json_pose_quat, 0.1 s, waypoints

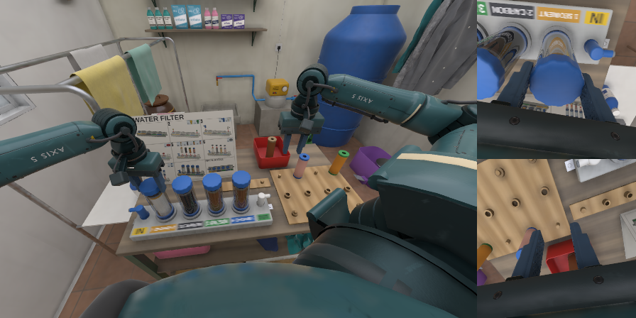R 330 -418 245, 0 1 -100, 57 82 0, 34. L 488 -1 186, 0 0 -100, 59 80 0, 57. Base. Head -35 42. Camera 98 -47 565, 61 -42 -67, -57 -82 0
{"right": {"position": [0.330, -0.418, 0.245], "rotation": [0.002, -0.296, -0.955, -0.003], "gripper": 0.034}, "left": {"position": [0.488, -0.001, 0.186], "rotation": [0.001, -0.313, -0.950, 0.001], "gripper": 0.057}, "base": [0.000, 0.000, 0.000], "head": [-0.603, 0.733]}

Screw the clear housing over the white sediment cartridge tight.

{"right": {"position": [0.331, -0.417, 0.245], "rotation": [0.000, -0.300, -0.954, -0.002]}, "left": {"position": [0.490, -0.002, 0.186], "rotation": [0.001, -0.311, -0.950, 0.001], "gripper": 0.048}, "head": [-0.589, 0.730]}
